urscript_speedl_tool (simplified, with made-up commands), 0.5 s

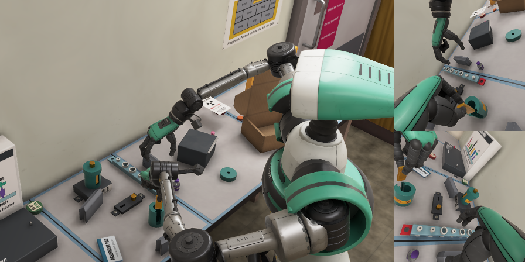R -21 1097 1366, 1 100 0, -93 1 -36, 70, tips 15 4 124, 24 89 125, 7 90 126, -10 40 66, -22 39 59. L -11 1091 1161, 0 100 1, 25 1 -97, 0, tips 15 -39 124, 17 -54 126, 6 -45 63, -10 -42 56, -22 -42 51. Base. Camera 1220, 6 58 81, 100 -9 0

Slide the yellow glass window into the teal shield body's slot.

right: speedl(in_tool([0.000, 0.000, 0.000, 0.00, 0.00, 0.00]), a=5)
right: rq_move(69)
right: set_thumb([0.000, 0.000, 0.000])
right: set_index([0.000, 0.000, 0.000])
right: set_middle([0.000, 0.000, 0.000])
right: set_ring([0.000, 0.000, 0.000])
right: set_little([0.000, 0.000, 0.000])
left: speedl(in_tool([0.000, 0.002, 0.011, 0.11, 0.02, -0.16]), a=5)
left: rq_move(254)
left: set_thumb([0.004, 0.000, 0.000])
left: set_index([0.000, 0.000, 0.000])
left: set_middle([0.000, 0.000, 0.000])
left: set_ring([0.000, -0.002, -0.001])
left: set_little([0.000, 0.000, 0.000])
set_base([0.000, 0.000, 0.000])
